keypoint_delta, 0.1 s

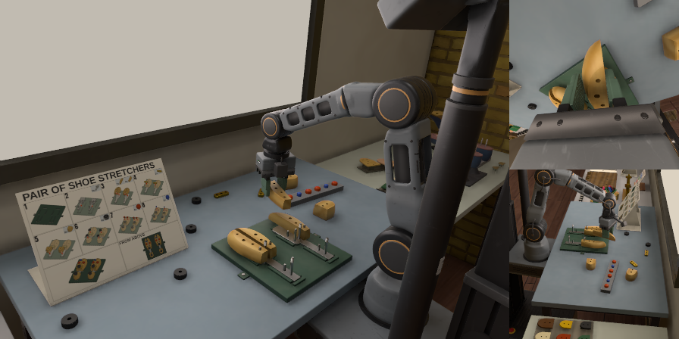R 79 490 1008, 0 100 1, 94 0 33, 35. Base. Camera 600, 2 40 92, 100 -5 0

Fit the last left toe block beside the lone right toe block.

R504501448516499490484499506 B500500500
